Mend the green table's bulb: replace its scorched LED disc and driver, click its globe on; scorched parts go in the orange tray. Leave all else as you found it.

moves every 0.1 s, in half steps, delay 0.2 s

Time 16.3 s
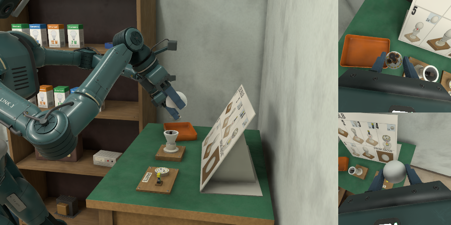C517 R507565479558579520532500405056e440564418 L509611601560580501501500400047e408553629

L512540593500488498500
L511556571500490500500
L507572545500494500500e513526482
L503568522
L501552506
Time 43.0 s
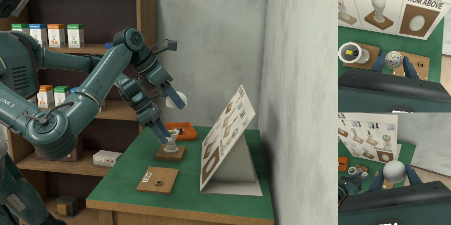C517 R507565479558579520532500405056e440564418 L499612537557581488481500402047e427557604

L518488594
L515500583
L512510565
L506520538
L502522514
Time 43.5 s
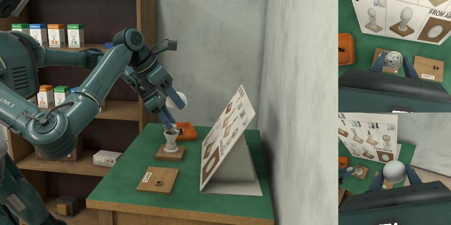C517 R507565479558579520532500405056e440564418 L503609561557581488481500402047e419553618

L500516502
hold
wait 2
L500502500
L500506500
L500510500
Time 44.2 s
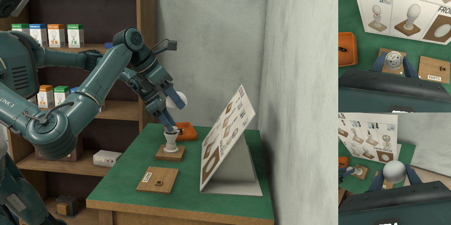C517 R507565479558579520532500405056e440564418 L504612565557581489481500402047e417554620

L500510500
L500510500
L500510500
L500508500
hold
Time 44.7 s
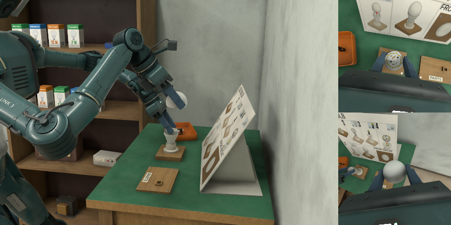C517 R507565479558579520532500405056e440564418 L504614565557581489481500402047e417556620

hold
L500504500500500500510
hold
hold
hold
R501502508 L501496504
